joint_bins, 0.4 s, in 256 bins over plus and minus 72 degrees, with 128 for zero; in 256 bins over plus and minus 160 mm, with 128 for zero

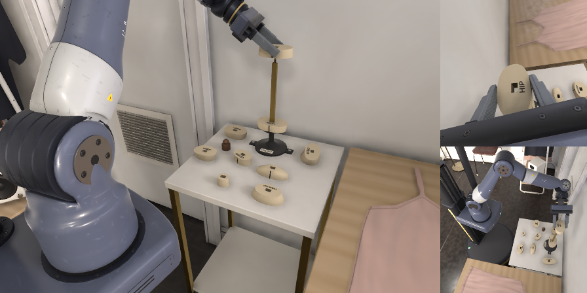R joints -19 44 64 -53 77 -77, 635 11 306, 28 -73 -62, -93 -35 0, 54. Torso joints 482. Base. Camera -46 -388 507, 63 57 -54, 64 -76 -5

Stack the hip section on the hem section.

128 129 129 128 127 130 115 128 128 128 128
